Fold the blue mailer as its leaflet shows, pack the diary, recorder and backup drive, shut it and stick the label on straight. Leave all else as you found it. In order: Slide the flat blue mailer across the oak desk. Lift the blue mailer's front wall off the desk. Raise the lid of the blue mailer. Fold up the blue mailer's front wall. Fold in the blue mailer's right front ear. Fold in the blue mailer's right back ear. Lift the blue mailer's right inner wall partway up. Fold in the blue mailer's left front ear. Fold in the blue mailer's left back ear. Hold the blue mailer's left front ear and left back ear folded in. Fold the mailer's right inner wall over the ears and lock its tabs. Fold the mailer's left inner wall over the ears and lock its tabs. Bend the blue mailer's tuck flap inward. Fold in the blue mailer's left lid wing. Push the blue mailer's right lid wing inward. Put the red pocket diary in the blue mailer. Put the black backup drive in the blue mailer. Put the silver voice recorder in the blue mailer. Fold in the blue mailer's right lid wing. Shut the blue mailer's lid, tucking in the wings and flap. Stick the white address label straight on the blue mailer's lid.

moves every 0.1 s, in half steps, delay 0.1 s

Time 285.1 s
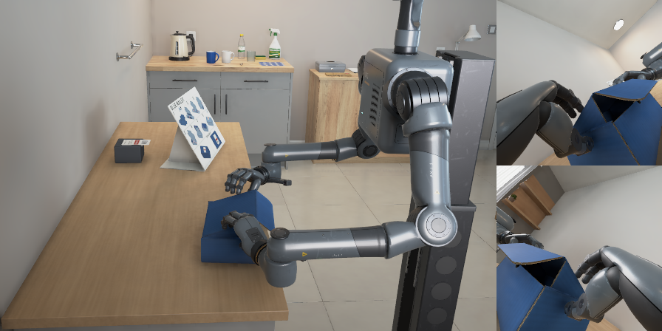C520 R501660615459554427464416459044t517516624i526577625m506577625r485578621e610630673 L500659552462554575535583457044t517484624i526423625m506423625r485422621e607627503

R495448511500500481500e498476554 L491462477500498478500i500501499
R493434510501504472500 L484456473503498471500
R496438499505510470500 L473466480506500466500
R499450490508514469500 L461480486507500464500i500498500e455474463
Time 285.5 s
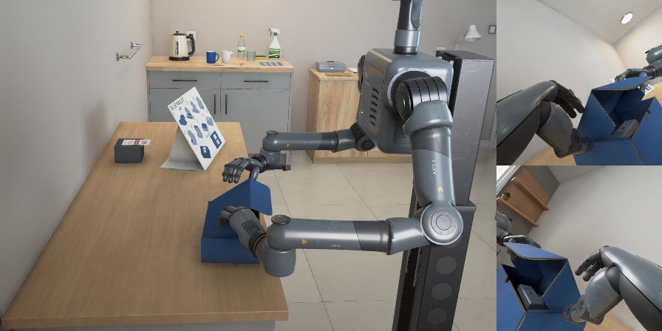C520 R500650618467560428451423458056t517511624i527583625m506583625r484584621e610625684 L499652547470559575547577458044t517484624i526425624m506423625r485422621e607623496

R503460485508516474500e487448568 L458492491506500468500e449478472
R504466483505516477500e497476529 L463498495506500473500
R506466480504516479500e513512484 L464500496506500473500
R507462478507518478500e524544444 L458500494506502468500
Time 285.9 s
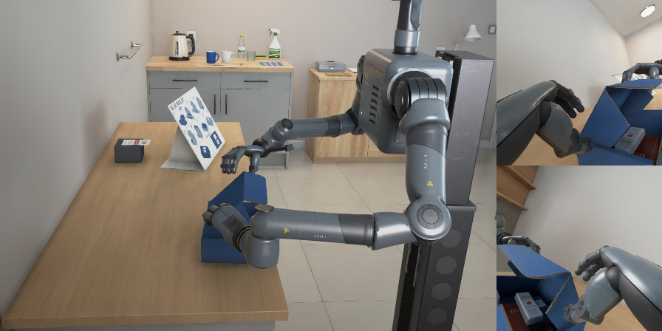C520 R500642616473571435432438460056t517511624i527584625m506583625r484584621e607616698 L491650545486561578565565461044t517484624i526423624m506423625r485422621e597618490

R504464479510520473500e521556420 L456502495507502464500
R501466484511522472500e507550421 L454502494507500464500
R501466484510524471500 L453506495507500464500
R504466483510522471500 L454512501504500464500
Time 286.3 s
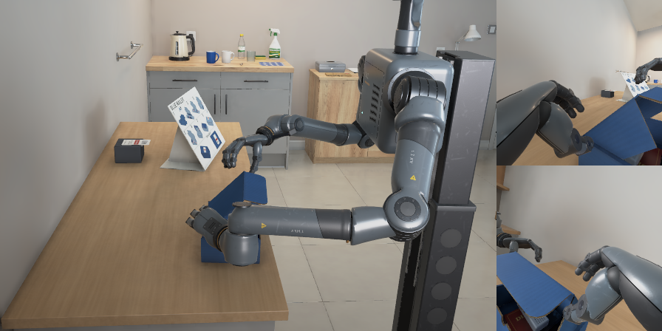C520 R502635612478579442419452466056t517511624i527584625m506583625r484584621e611626684 L484650545500559581578551463044t517484624i526423624m506423625r485422621e584614489

R507466483511520472500 L454518508499498466500
R506470480513520473500 L451532513493498467500
R505478474516520475500 L451544520490496467500
R505492463521516478500 L452550526489496466500
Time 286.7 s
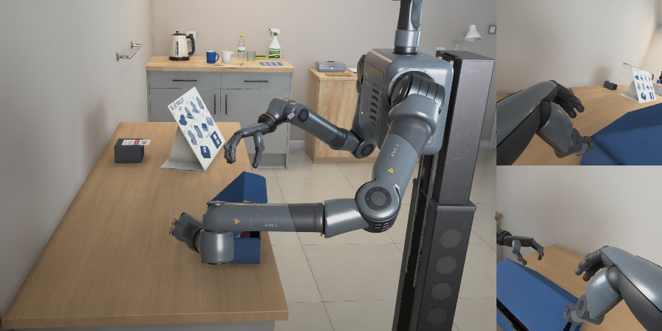C520 R503627608488588453405476479056t517511624i527584625m506583625r484584621e603631673 L473655545517555581590526464044t517484624i526423624m506423625r485422621e569610493

R505504453525514480500 L458548535488496471500
R505510446529512481500 L470540552490498479500
R506514444531510482500 L485532567492498487500
R507516442530510484500e421486460 L501520575
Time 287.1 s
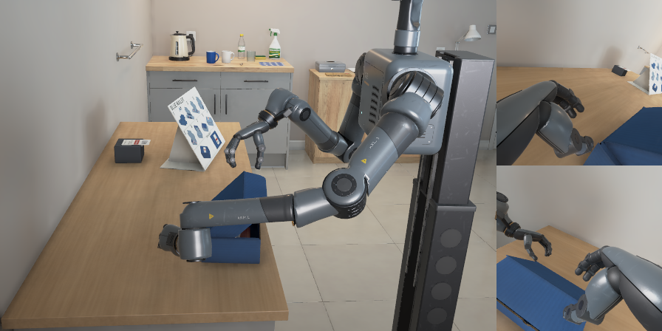C520 R504627599498596471401494489056t517511624i527584625m506583625r484584621e588632664 L464665553528556578593503464044t517484624i526423624m506423625r485422621e556608503

R507516445528510483500e421480460 L512512565498498499500
R508514448527510484500e424474462 L516506544
R505512456523508486500e436474470 L513504520
R503508471515506491500e454478482 L507502507t500501500
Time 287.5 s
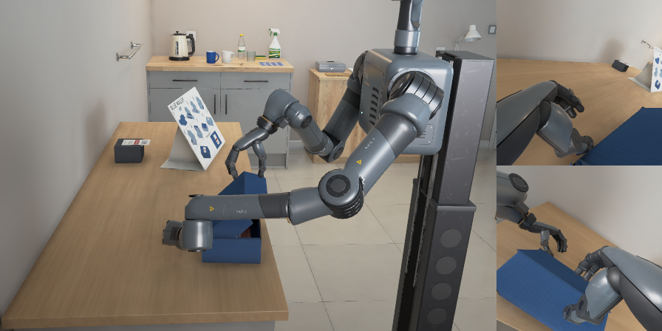C520 R506631588508599492400508497056t517511624i527584625m506583625r484584621e572628656 L466668567529557577594499465044t517483624i526423624m506423625r485422621e556610506

R502504487508502495500e474488492
R502500497e489494498 Lt500502500
R502498501500500500500
hold
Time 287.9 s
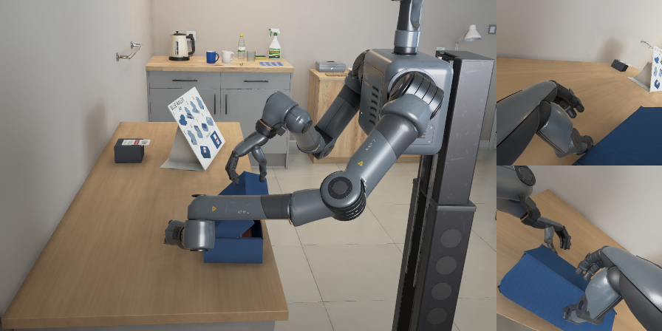C520 R506632584512599500401512501056t517511624i527584625m506583625r484584621e565625653 L466669567529557577594500465044t517483624i526423624m506423625r485422621e557611506

Lt500502500
R500504500
R500510500e498498511
R501522503500498500500e498498518
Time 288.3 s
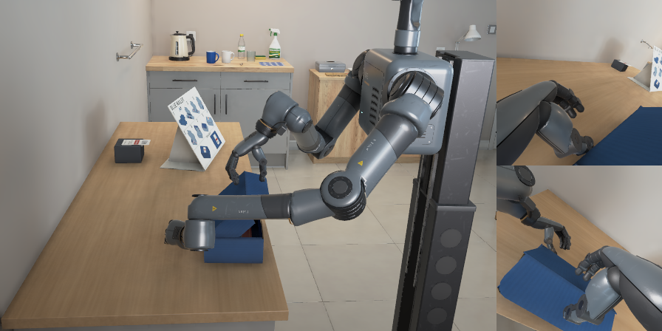C520 R506632585512599500401512501056t517511624i527584625m506583625r484584621e565625653 L466669568529557577594500465044t517484623i526423624m506423625r485422621e557611506

R499534504e506502520
R499544504501498503500
R499546502500498512500
R499542502499500521500
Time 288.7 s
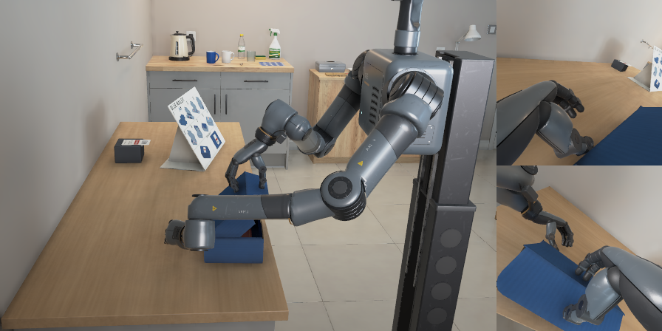C520 R506639585512599500401512500057t517510624i527584625m506584625r484584621e566625657 L466669568529557577594500465045t517484623i526423624m506423625r485422621e557611506

R502540501499500528500
R500536500500500533500t500502499
R497534501500500536500t500506500i500497500m500499500r501494500
R496532502499500535500t500509500i500496500m500498500 Lt501503501
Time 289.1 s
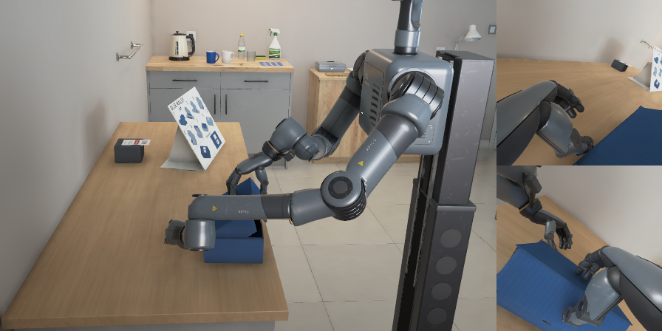C520 R506647585496600500400496499060t517507624i527584625m506584624r484584621e572627664 L466668568529557577594500465044t517483623i526423624m506423625r485422621e557611506

R499534502500500529500t500504500i500501500m500501500r500501500
R502536501500500519500t500504500i500502500m500501500e512498518 Lt501503500
R503532499499500502500m500501500
R503526499498500492500
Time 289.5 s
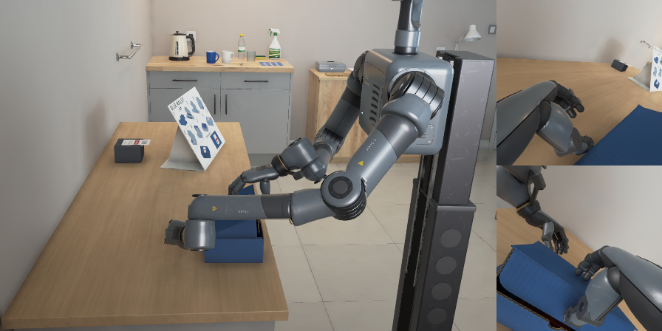C520 R505654585473596500404473499059t516507623i527583625m506584624r484582621e576627669 L466668567529557577594500465045t517484624i526423624m506423625r485422621e557611506

R503518499499500490500t501506500
R500512500500500493500
Rt501508500m500497500
Rt502509500m500497501
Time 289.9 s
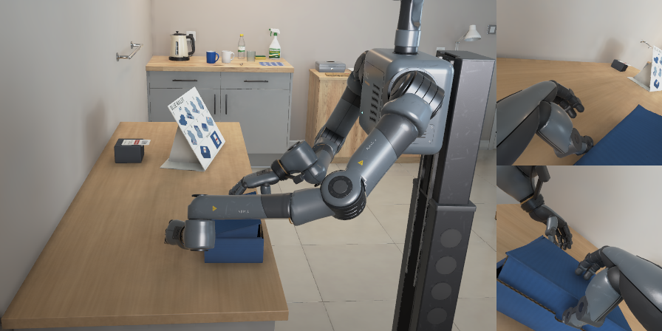C520 R506657585477597500403477499062t516506623i527583625m506586624r484583621e577627668 L466668567529557577594500465044t517483624i526423624m506423625r485422621e557611506

Rt502510500m500496501
Rt502511500
R498506499499500494500t502512500m500495501 Lt501504500
R501506498499500490500t502513500
R504508501499500483500
R507510500499500473500t501512500m500493500
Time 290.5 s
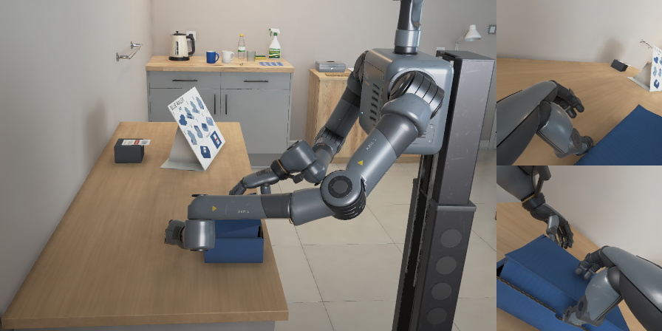C520 R507658585480598500402480499061t517508624i527583625m506587625r484583621e577627668 L466668567529557577594500465044t517484624i526423624m506423625r485422621e557611506

R513512499500500467500t501512500m500492500
R513516499499500468500m500490500
R510518499499500476500m500491499
R507516500501500484500t499497500
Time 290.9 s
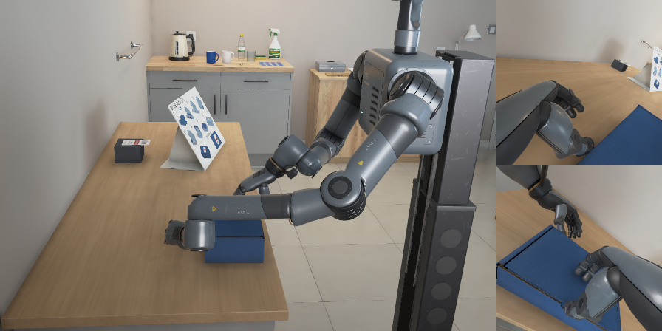C520 R510660585500600500400500499047t518519624i527583625m506581625r484583621e576628665 L466669567529557577594500465046t517486624i526423624m506423625r485422621e557611506

R504510501t499492500m500498500
Rt499492500m500501500 Lt501501500
R502510501t499494500m500504501
Rm500505501 Lt500501500
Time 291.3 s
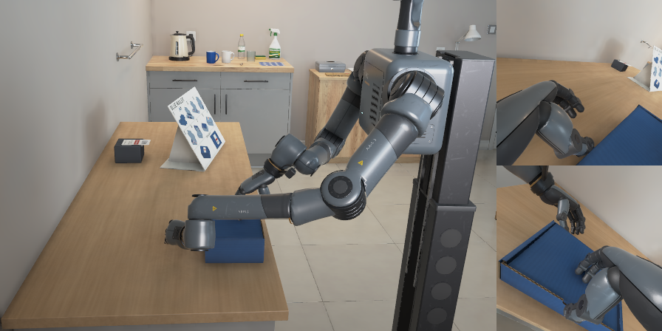C520 R510661585504600500400504499053t517512624i527585624m506578624r484583621e576628664 L466669567529557577594500465046t517485624i526423624m506423625r485422621e557611506

Rm500506501 Lt501500500
R502504501501500496500i500498501m500507501 L498494499t500496500i500504500m500505500r500504500
R502490501m500507501 L496480495t500495500r500505500
R499468502m500507501 L494462487t500495500i500504500m500505500r500505500
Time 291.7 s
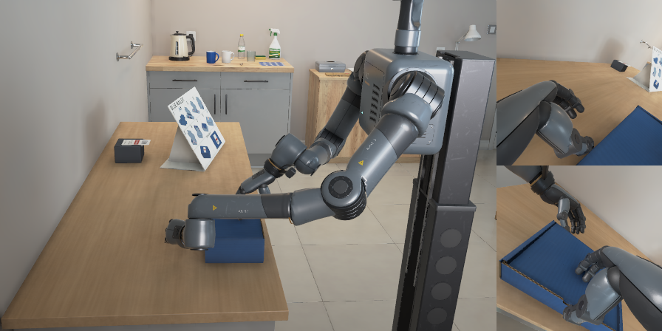C520 R511661585504600500400504499056t517510624i527585625m506581624r484583621e576628664 L467668567529557577594500465044t517484623i526424624m506424625r485423621e557611506

R495442504500496500500i500499500m500502500e479490503 L492436476t500496500i500504501m500504500r500505500e505474460
R494434513500488500500m500498500 L495422463499500502500t500496500
R488446526500478500500i500501499m500497499 L505426448495496504500t500499500i500500501m500501500
R483462537499472502500 L521446435491492506500t500491498i500505498m500503499
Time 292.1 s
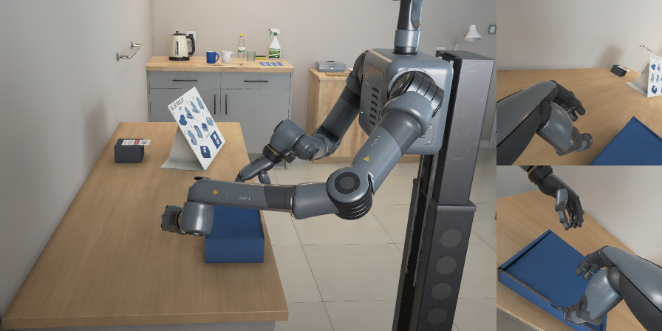C520 R510649587505600500400505493058t517510624i527583625m506585625r484583621e573626665 L465654561528558576594500466032t517478624i526429625m506430625r485430621e558606498

R479472543499468502500 L537466421488490511500t499500500i500502499m500501500
R478478545499464502500 L548478412485488512500t500494499i500505499m500502499
R479482543499462504500 L552484410485488512500t500502501i500499501m500499500
R478482545499464504500 L550486409484488513500i500498501e577456441
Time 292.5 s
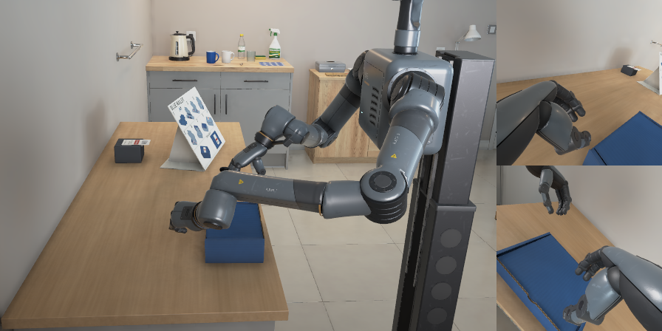C520 R505644597504600501405504468057t517510624i527584624m506584624r484583621e572622676 L473647543516568572596505474025t517474623i525433624m506432624r485430621e572600483

R477482547499464502500 L549488410484488513500
R477482550499464502500 L549486410484486513500i500499500
R478482548499464502500 L551486411485486512500
R478480545499464502500 L551486411485488512500
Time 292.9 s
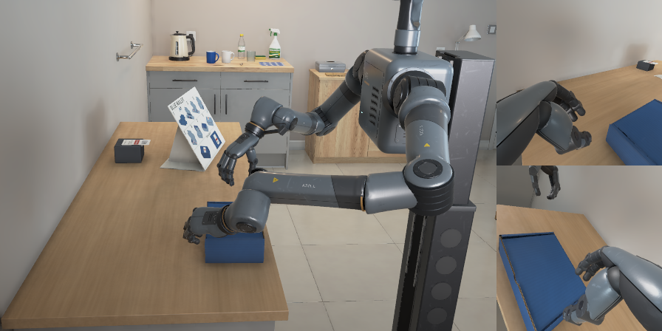C520 R500640607502600501418502443057t517510624i527584624m506584624r484583621e572615688 L483644523501577564598512483029t517476624i526431625m506431624r485430621e589590471

R477480547499464502500 L550488409482488512500
R478482545499464502500 L551488407482486512500e569442483
R478484541499468502500 L550488409485486512500e569450490
R481486536499474502500 L550488409485486512500
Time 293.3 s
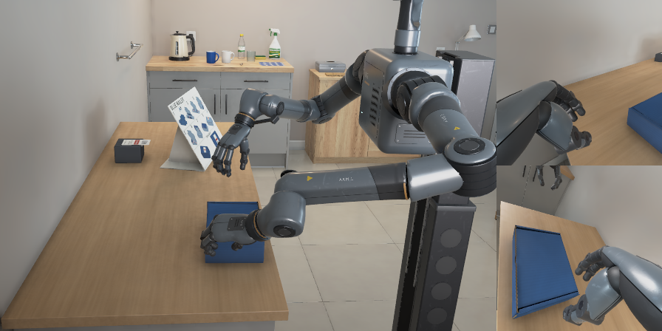C520 R495636616501600500437501423057t517510624i527584624m506584624r484583621e571607697 L494642502487584553598520492029t517476624i526431625m506431624r485430621e605578466

R490492522499482502500 L549488410485486512500
R494494513500490500500 L551488407482486512500
L551490404482486512500
L550490406484486513500e571516523
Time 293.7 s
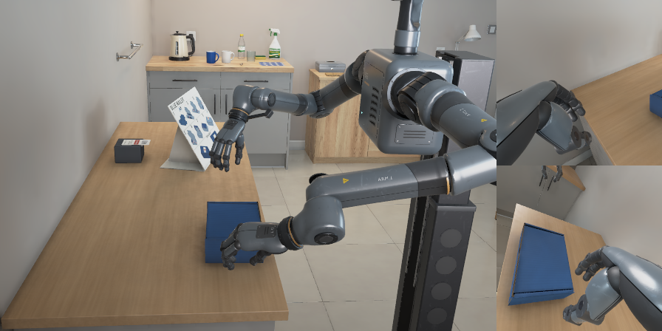C520 R493634621500600500446500416057t517510624i527584624m506584624r484583621e570602700 L503639485476587542596528498029t517476624i526431625m506431624r485430621e621573467

L551490404484486513500e566520527
L551488407482486512500
L551488407482486512500
L551490407485486512500
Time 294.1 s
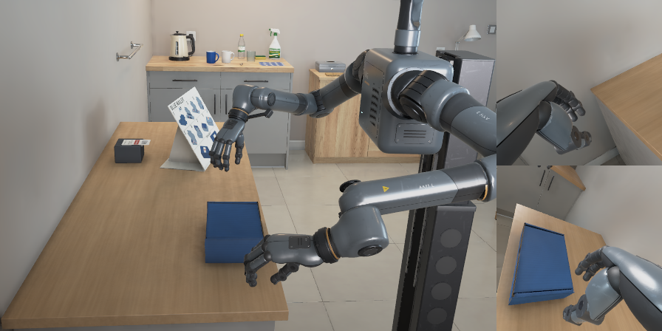C520 R493634621500600500446500416057t517510624i527584624m506584624r484583621e570602700 L513637465463589528593537503029t517476624i526431625m506431624r485430621e635577472

L550490409485486512500e537534531
L550490409482486512500e529530529
L550490409482486512500e524536530
L548488412484486513500e515540529
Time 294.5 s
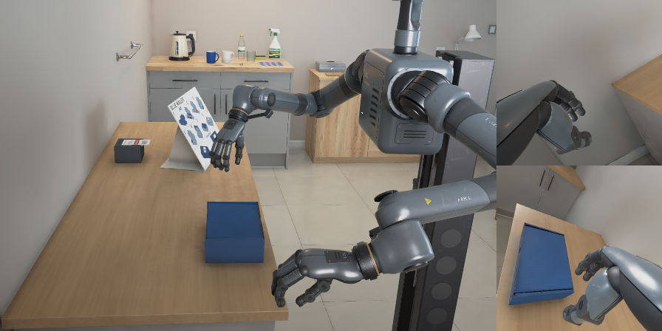C520 R493634621500600500446500416057t517510624i527584624m506584624r484583621e570602700 L525634442451587510587548508029t517476624i526431625m506431624r485430621e644585480

L548488412484486513500e507538526
L544490419485486512500
L536494435487490508500
L523496458492494505500
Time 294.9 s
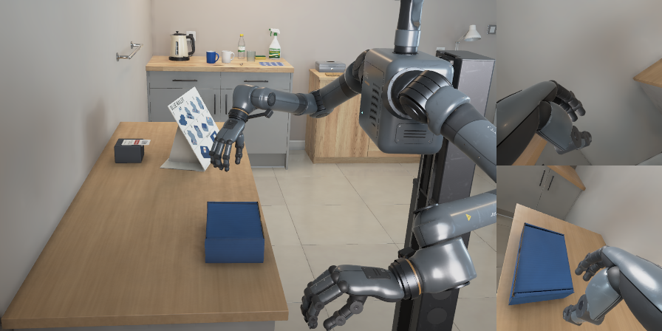C520 R493634621500600500446500416057t517510624i527584624m506584624r484583621e570602700 L535631423443582496581557511029t517476624i526431625m506431624r485430621e646593485

L510498480496496502500
hold
hold
hold
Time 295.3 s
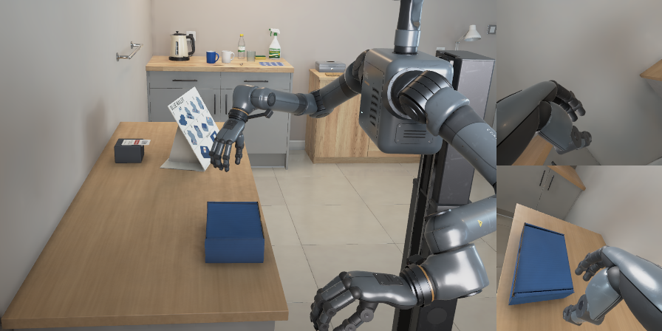C520 R493634621500600500446500416057t517510624i527584624m506584624r484583621e570602700 L537631419442581492580559511029t517476624i526431625m506431624r485430621e645596486

hold
hold
L498498499
hold
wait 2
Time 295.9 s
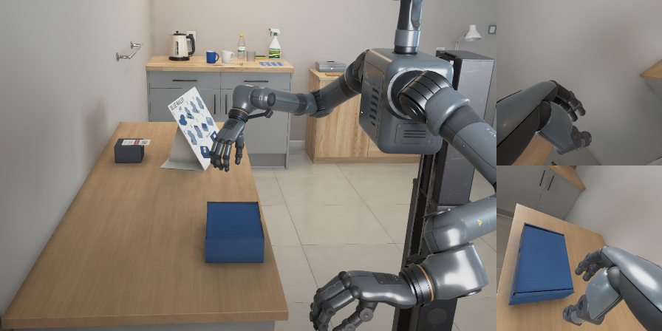C520 R493634621500600500446500416057t517510624i527584624m506584624r484583621e570602700 L537631419442581492580559511029t517476624i526431625m506431624r485430621e645596486

B500500499
B500500495
B500500488
B500500480
L498500503 B500500473
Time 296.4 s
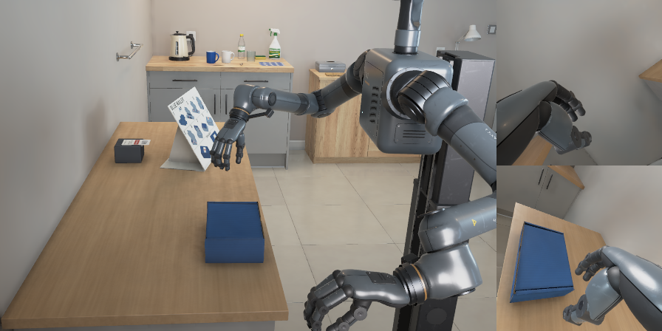C520 R494634623500600500444500417057t517510624i527584624m506584624r484583621e572602700 L533631421442581493581559509029t517476624i526431625m506431624r485430621e644596486

B500500466
B500500460
R501500503 B500500455
B500500450
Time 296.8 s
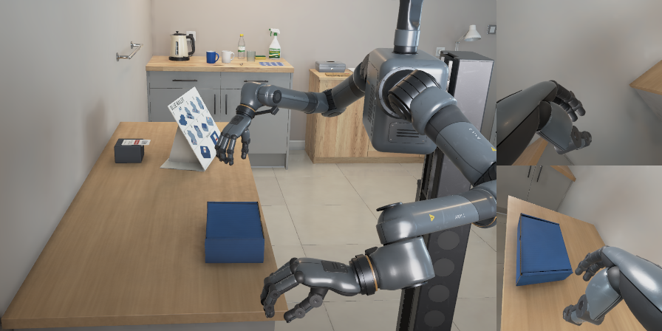C520 R498634637500600500436500424057t517510624i527584624m506584624r484583621e583602705 L515631431441581500581559500029t517476624i526431625m506431624r485430621e633596484

L499498502 B501500445
B501500440
L499500502 B501500434
L499500502 B500500430
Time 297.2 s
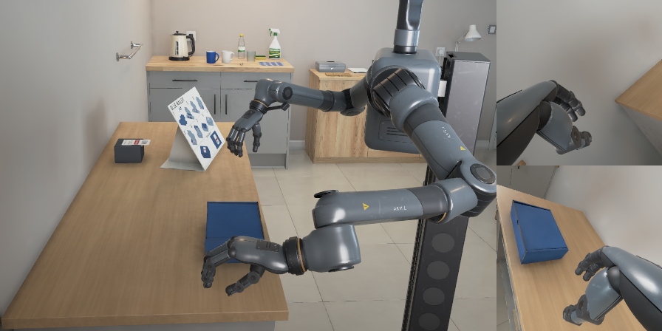C520 R507634658500600500423500436057t517510624i527584624m506584624r484583621e601602710 L489631452442581510580559486029t517476624i526431625m506431624r485430621e615596484

B500500426
R502500501 B501500422
B501500420
L499500502 B501500417
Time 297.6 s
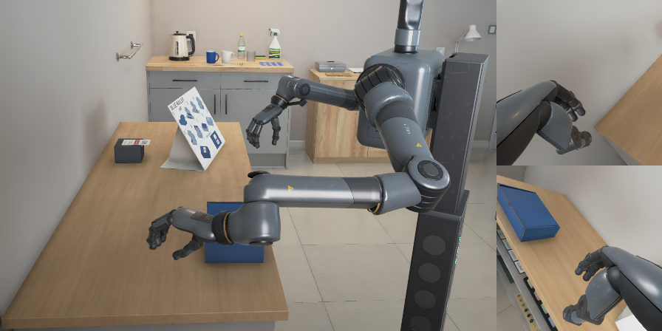C520 R525634681500600500411500454057t517510624i527584624m506584624r484583621e628602711 L461631485446581522575559469029t517476624i526431625m506431624r485430621e592596487

B501500416
B501500415
B500500414
B500500414
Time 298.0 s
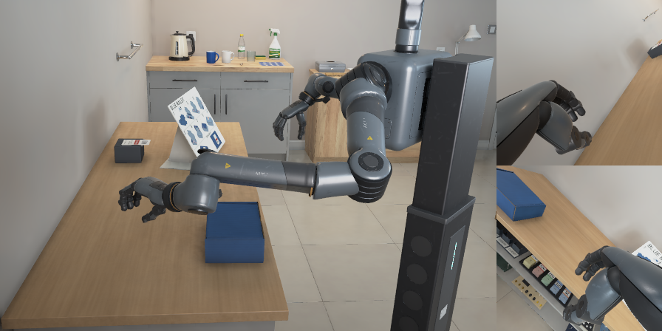C520 R550635703500600500402500478057t517510624i527584624m506584624r484583621e657602706 L439631529453581535565559451029t517476624i526431625m506431624r485430621e566596498

B501500414
B501500417
B501501418
B501501421
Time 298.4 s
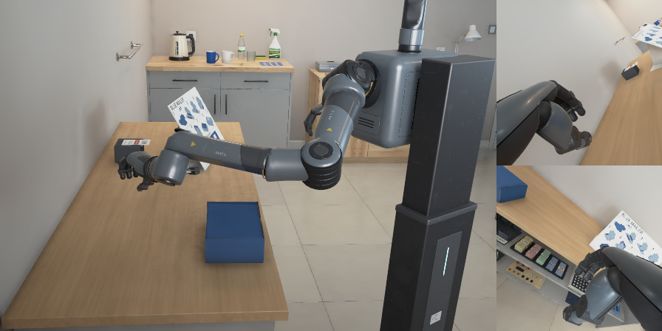C520 R580635717500600500400500503057t517510624i527584624m506584624r484583621e685602693 L429631577464581546550559436029t517476624i526431625m506431624r485430621e544596515

B501501423
B501501426
B500501431
B500501436
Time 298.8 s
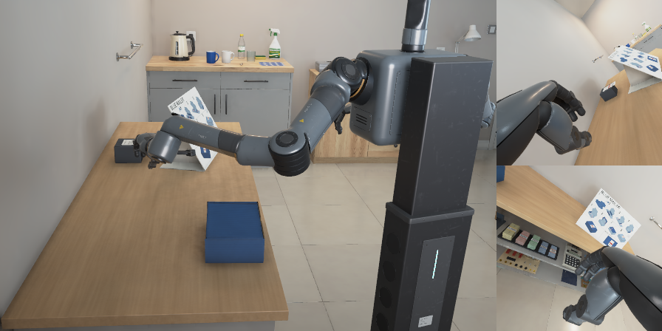C520 R610635723500600500403500526057t517510624i527584624m506584624r484583621e706602676 L431631621475581553535559427029t517476624i526431625m506431624r485430621e529596535

L499500497 B501501441
B501501447
B501501452
B501501456
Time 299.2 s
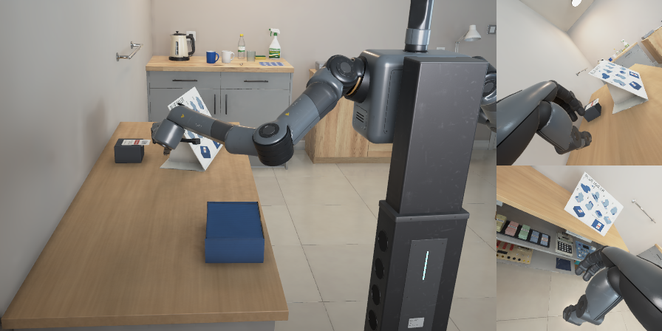C520 R632635723500600500409500542057t517510624i527584624m506584624r484583621e720602659 L438631653484581556521559422029t517476624i526431625m506431624r485430621e520596552

R498498499 L499500497 B501501463
B500501470
B500501477
R498500499 B501501484
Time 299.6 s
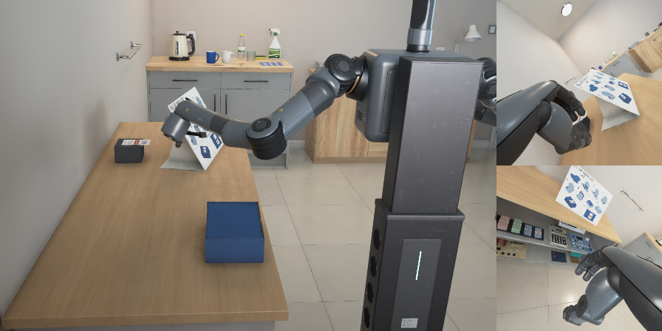C520 R646634721500600500414500552057t517510624i527584624m506584624r484583621e727602647 L446631672490581558513559420029t517476624i526431625m506431624r485430621e516596564

R497500501 L498500496 B501501491
B501501497
L500500500 B506501501
B514501506
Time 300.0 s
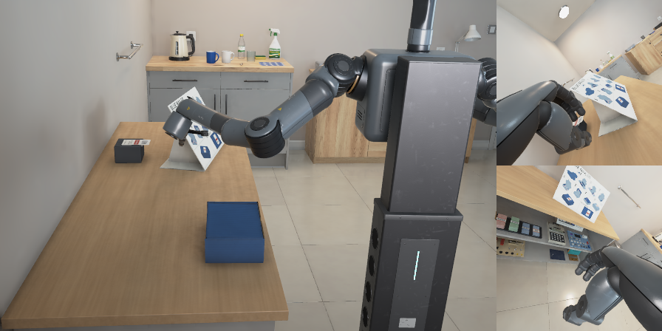C520 R649634721500600500416500554057t517510624i527584624m506584624r484583621e728602644 L447631676492581558511559420029t517476624i526431625m506431624r485430621e515596568

B523501508
R500504507500500500500 B531501506
B540501506
B547500508
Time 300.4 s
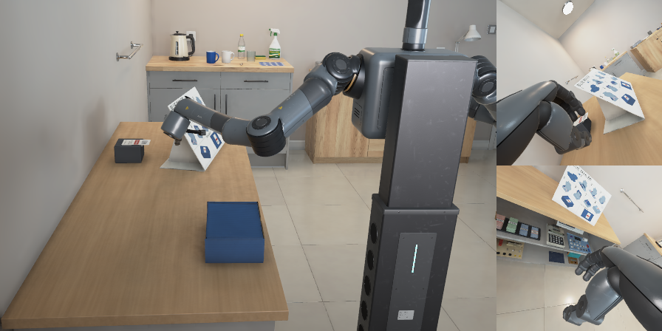C520 R643634731500600500413500550057t517510624i527584624m506584624r484583621e726602658 L444631676489581558515559420029t517476624i526431625m506431624r485430621e516596572

B552500511
B557500515
B562500520
B566500522
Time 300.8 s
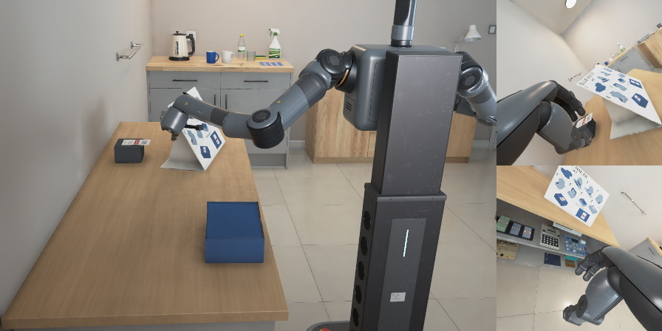C520 R634634755500600500411500545057t517510624i527584624m506584624r484583621e721602686 L438631690486581557519559421029t517476624i526431625m506431624r485430621e516596589

L498500499 B569500524
R498502503 B570500526
B570500527
B570501528
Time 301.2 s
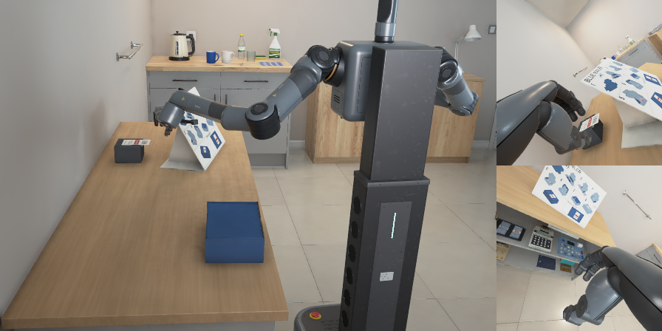C520 R618634789500600500407500537057t517510624i527584624m506584624r484583621e712602722 L429631707481581556526559423029t517476624i526431625m506431624r485430621e515596610

B566501528
B563501527
B559500524
B555500523
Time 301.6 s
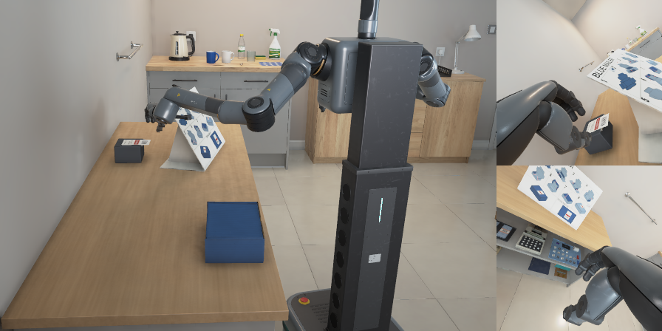C520 R601635816500600500404500530057t517510624i527584624m506584624r484583621e700602759 L419631719477581554532558425029t517476624i526431625m506431624r485430621e513596631

B548500522
B540500520
R502496494 L502500497 B533500515
B524500511
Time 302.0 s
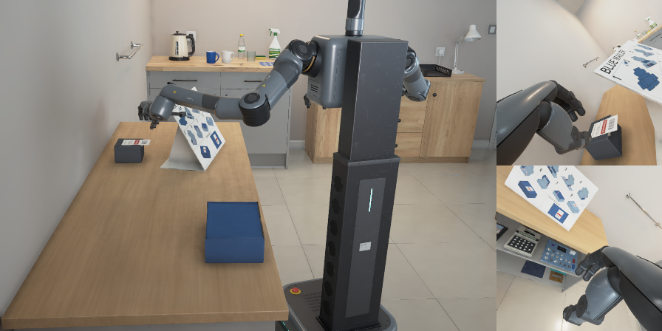C520 R588635835500600500403500524057t517510624i527584624m506584624r484583621e689602785 L411631728474581552536558427029t517476624i526431625m506431624r485430621e510596646

L502498497 B516500507
hold
hold
hold
